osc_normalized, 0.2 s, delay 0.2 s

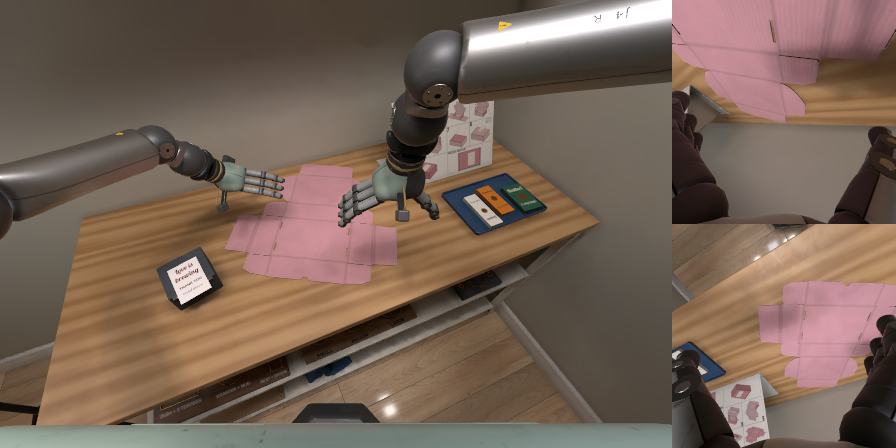R 504 -107 280, 7 3 -100, 0 100 3, 126, tips 0 -97 131, 23 94 134, 0 94 134, -23 94 134. L 733 241 137, 42 -40 -81, 29 91 -30, 126, tips 0 97 130, 23 -95 133, 0 -95 133, -23 -95 133. Base. Camera 132 1 718, 63 0 -78, 0 -100 0

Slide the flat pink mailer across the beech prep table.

[0.208, 0.017, -0.175, 0.063, -0.131, -0.008, -1.00, 0.000, 0.035, 0.025, 0.000, -0.039, 0.025, 0.000, -0.039, 0.025, 0.000, -0.039, 0.025, 0.002, -0.001, -0.032, 0.000, -0.011, 0.001, -1.00, 0.000, -0.035, 0.020, 0.000, 0.040, 0.023, 0.000, 0.040, 0.023, 0.000, 0.040, 0.023, 0.000, 0.000, 0.000]
